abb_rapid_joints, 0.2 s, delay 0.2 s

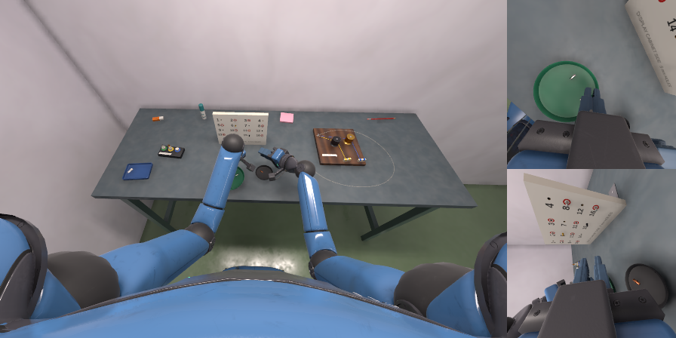R joints -6 8 94 51 -52 16, 626 -26 104, 64 68 -36, 0 -47 -88, 14. L joints -17 19 95 -11 -99 58, 586 106 61, 29 10 -95, 68 -72 13, 4. Torso joints 695. Camera 101 2 759, 55 2 -83, 3 -100 0
T_ROB_R: MoveAbsJ [-5.6,7.8,94.1,51.0,-51.9,16.4], vmax, fine, tool0;
T_ROB_R: g_MoveTo 13.7;
T_ROB_L: MoveAbsJ [-16.7,19.3,94.6,-10.6,-99.0,58.3], vmax, fine, tool0;
T_ROB_L: g_MoveTo 3.7;
Set_torso [695.4];

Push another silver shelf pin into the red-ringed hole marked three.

T_ROB_R: MoveAbsJ [-10.6,9.5,92.7,47.1,-48.3,20.9], vmax, fine, tool0;
T_ROB_L: MoveAbsJ [-10.3,22.4,91.9,2.1,-93.2,41.1], vmax, fine, tool0;
T_ROB_L: g_MoveTo 0.0;
